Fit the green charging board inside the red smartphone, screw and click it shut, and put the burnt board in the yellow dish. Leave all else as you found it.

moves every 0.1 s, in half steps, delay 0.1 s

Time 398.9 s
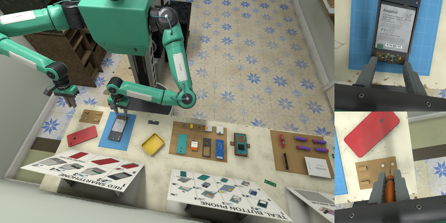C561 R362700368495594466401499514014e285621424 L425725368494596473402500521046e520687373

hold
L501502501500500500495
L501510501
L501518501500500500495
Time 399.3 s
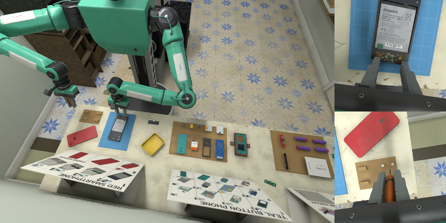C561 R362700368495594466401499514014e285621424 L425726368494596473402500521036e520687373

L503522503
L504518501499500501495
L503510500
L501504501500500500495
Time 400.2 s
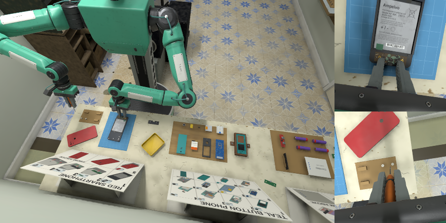C561 R362700368495594466401499514014e285621424 L425730368494596473402500521018e520689374

L501498501499500501497
hold
L501498501500500500497
hold
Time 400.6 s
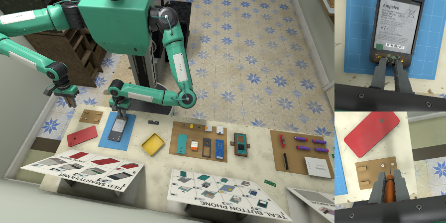C561 R362700368495594466401499514014e285621424 L425730368494596473402500521015e521689374

L501498501500500500497
hold
L501500501500500500497
hold
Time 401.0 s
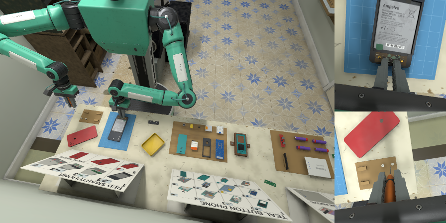C561 R362700368495594466401499514014e285621424 L425730368494596473402500521009e520689374

L501498501
L501496501
L501490501
L501478501
L501472501
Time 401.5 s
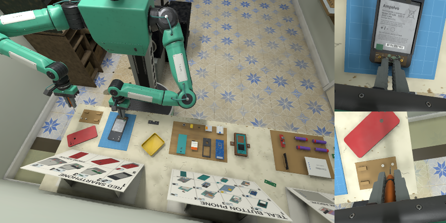C561 R362700368495594466401499514014e285621424 L425729368494596473402500521008e520688374

L501474501
L503480503
hold
hold
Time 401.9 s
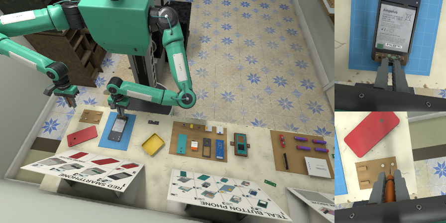C561 R362700368495594466401499514014e285621424 L425724368494596473402500521008e520687373

hold
L504494499
L508486494
L523480483
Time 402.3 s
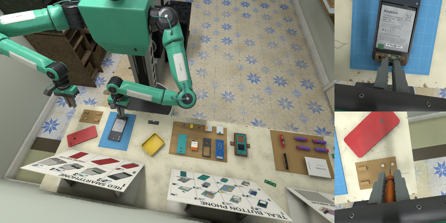C561 R362700368495594466401499514014e285621424 L426723368494596473402500521008e520686373

L537480469500498500500
L556482452
L570486437500498500500
L580490430
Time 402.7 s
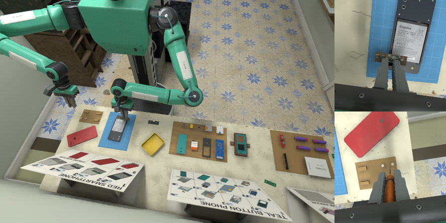C561 R362700368495594466401499514014e285621424 L435719359495596473402500520008e527683373

L584492426499498501500
L586492425499496501500
L584492423
L584494423500498500500
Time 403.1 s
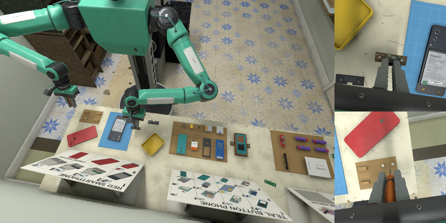C561 R362700368495594466401499514014e285621424 L455718341495596473402500518008e548674378

L583494425500498500500e554464520
L573494435
L562494446499498499500
L544496462
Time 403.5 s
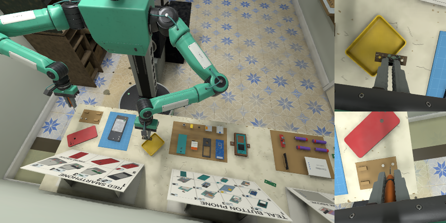C561 R362700368495594466401499514014e285621424 L469717328495596473402500517008e556669382

L528496477
L511496491
L504498499
hold
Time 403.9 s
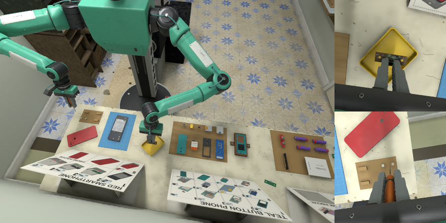C561 R362700368494594466401499514014e285621424 L474717324496596473401500517008e559667383

L500498503500498500500
L500498503
hold
L501500501
L503510503
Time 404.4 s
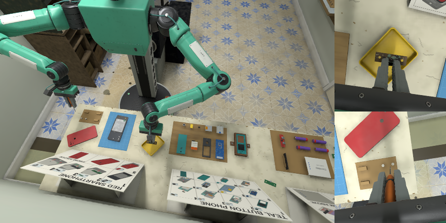C561 R362700368495594466401499514014e285621424 L475717324496596473401500516008e559667383

L503522506
L504536507
L504546507
L503544506
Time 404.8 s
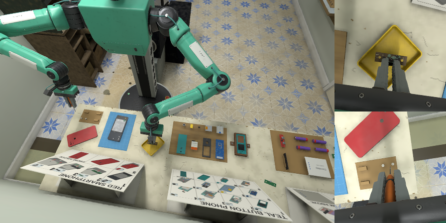C561 R362700368495594466401499514014e285621424 L475724325496596473401500516008e559670385

L501532504
L500520503
L501510501
hold
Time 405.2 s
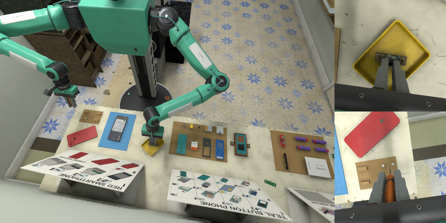C561 R362700368495594466401499514014e285621424 L475730325496596473401500516008e559672386

L500500503
hold
hold
L501498501500500500510
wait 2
